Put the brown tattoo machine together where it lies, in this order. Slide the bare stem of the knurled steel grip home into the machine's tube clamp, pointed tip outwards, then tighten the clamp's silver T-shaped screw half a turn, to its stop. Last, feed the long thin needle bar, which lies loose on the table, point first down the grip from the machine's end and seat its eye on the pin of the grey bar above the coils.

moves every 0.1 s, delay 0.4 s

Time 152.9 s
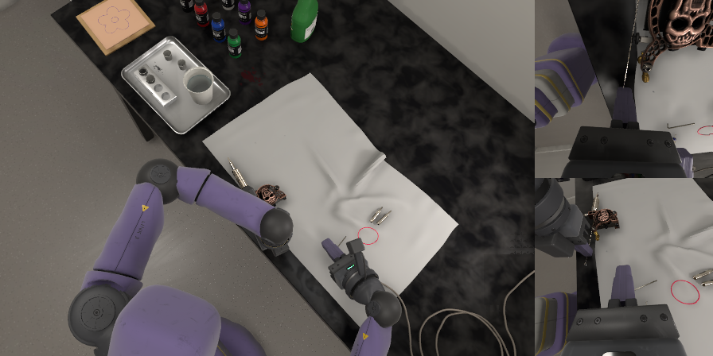C571 R533743301454547575585500553000e533733215 L505756304498600508590498543000e454697317

hold
hold
hold
hold
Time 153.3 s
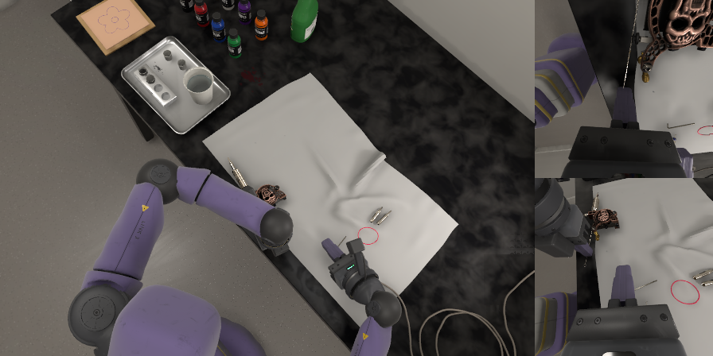C571 R533743301454547575585500553000e533733215 L505756304498600508590498543000e454697317

hold
hold
hold
hold
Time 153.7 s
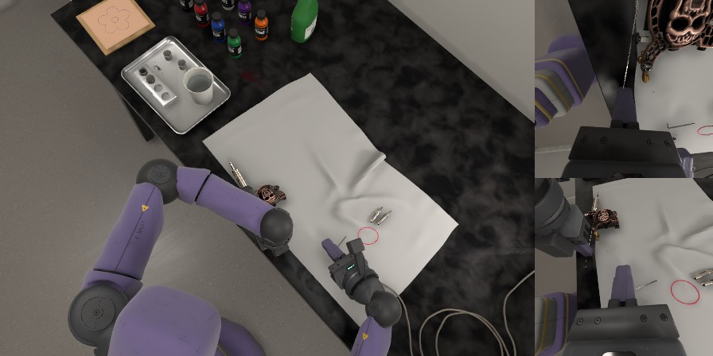C571 R533743301454547575585500553000e533733215 L505756304498600508590498543000e454697317

hold
hold
hold
hold
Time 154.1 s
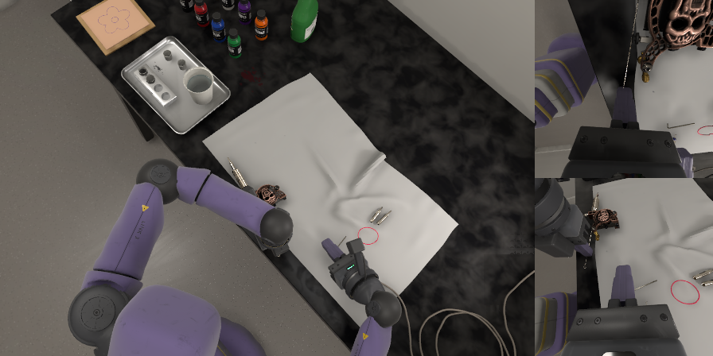C571 R533743301454547575585500553000e533733215 L505756304498600508590498543000e454697317

hold
hold
hold
hold
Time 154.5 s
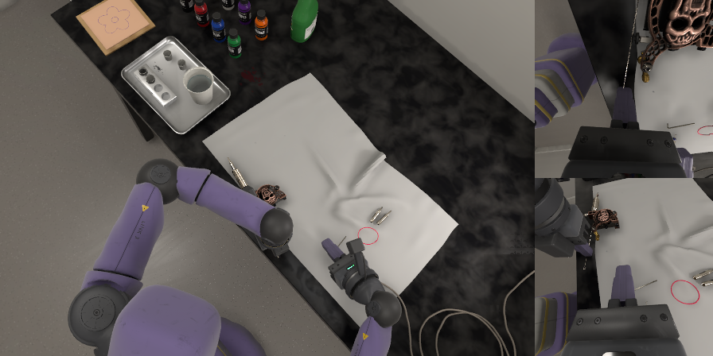C571 R533743301454547575585500553000e533733215 L505756304498600508590498543000e454697317

hold
hold
hold
hold
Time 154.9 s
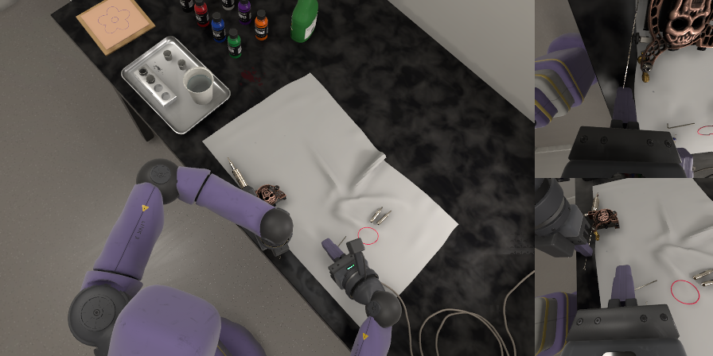C571 R533743301454547575585500553000e533733215 L505756304498600508590498543000e454697317

hold
hold
hold
hold
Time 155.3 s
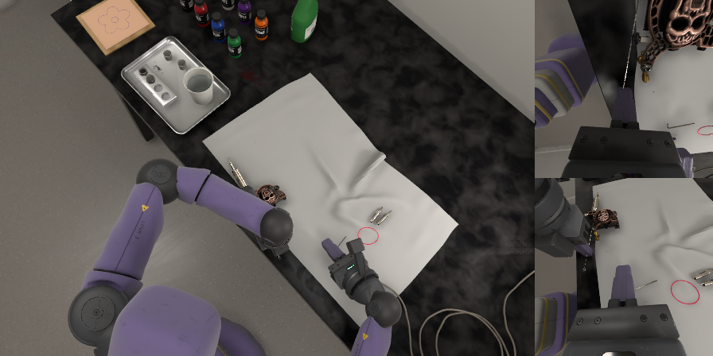C571 R533743301454547575585500553000e533733215 L505756304498600508590498543000e454697317

hold
L499499499500500500514
L499498499500500500513
hold
